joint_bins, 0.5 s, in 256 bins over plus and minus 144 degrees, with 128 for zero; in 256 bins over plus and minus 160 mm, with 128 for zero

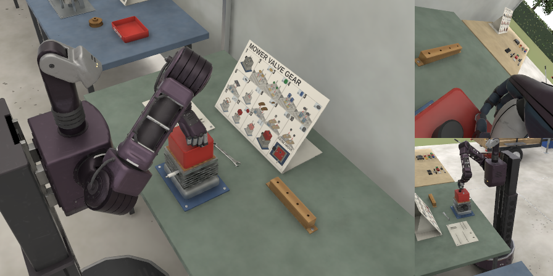R joints 133 -8 -127 110 121 -81 168, 377 2 209, 1 0 -100, 19 -98 0, 2, tips 14 28 90, 15 47 92, 6 38 53, -9 36 47, -18 35 43. Torso joints 653. Base. Camera -36 -748 1080, 37 61 -70, 86 -51 1

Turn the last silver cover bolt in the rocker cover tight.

130 123 120 121 144 129 131 21 126 119 131 126 138 132 128 128 128 128 128 128 128 128 128 128 128 128 128
